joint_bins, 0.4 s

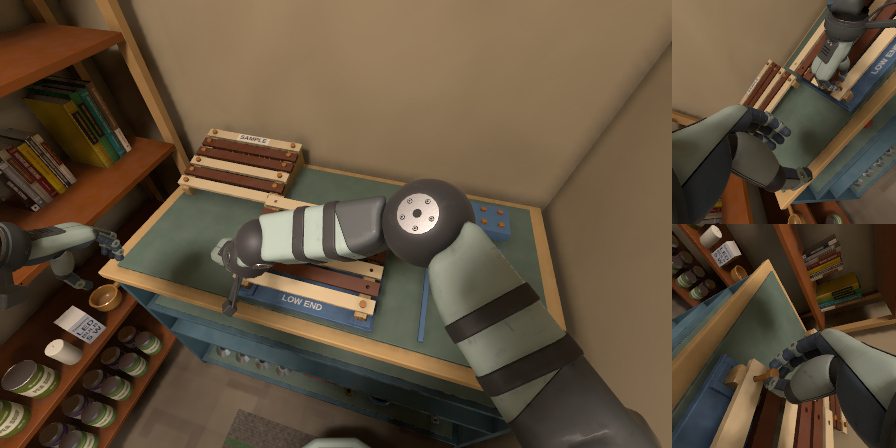R joints 107 -19 60 77 35 14 -55, 491 213 116, 27 -8 -96, 50 86 7, 6, tips 13 29 104, 20 49 106, 5 47 105, -8 37 46. L joints 170 17 -46 125 -32 -18 -53, 396 380 257, 1 -1 -100, -94 34 -1, 45, tips 13 -11 104, 18 -68 105, 3 -68 106, -11 -68 102. Torso joints 740. Base. Head 0 49. Camera 132 3 671, 66 0 -75, 0 -100 0

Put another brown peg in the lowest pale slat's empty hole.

121 131 134 125 131 133 119 0 128 128 128 128 128 128 128 128 128 128 128 128 129 127 128 128 128 127 129 142 128 128 128 128 128 128 128 128 128 128 128 128 126 128 128 128 128 128
